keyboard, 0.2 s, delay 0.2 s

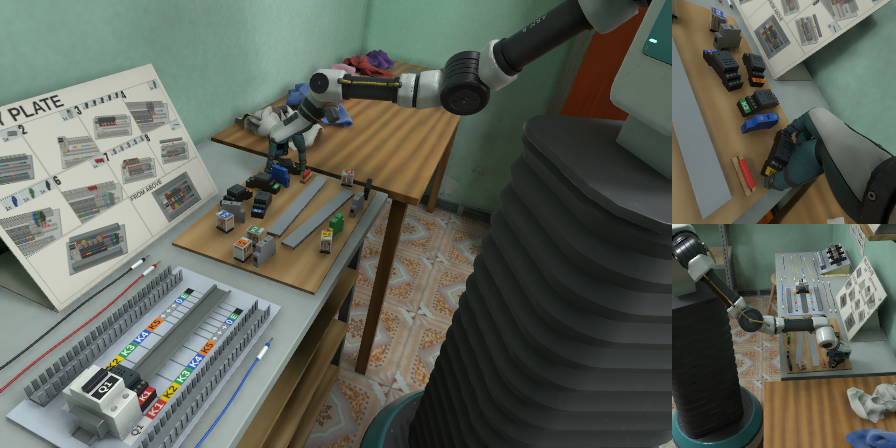R -75 515 966, 0 100 0, -96 0 -26, 51, tips 15 1 125, 15 89 128, 7 44 64, -9 40 58, -21 41 52. Base. Camera 1322, 6 57 82, 99 -11 0

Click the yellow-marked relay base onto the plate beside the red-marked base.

> r13 x15 ring -1 2 -1
